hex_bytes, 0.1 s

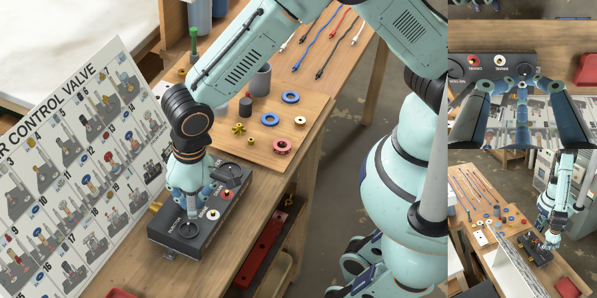R -54 937 779, 1 100 0, -84 1 -54, 10, tips 0 -14 146, 11 6 147, -12 7 146. Base. Camera 1067, 1 71 71, 100 -1 0

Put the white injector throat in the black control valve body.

80680D841800800800FFF8008008008018007F27F680480C800800800
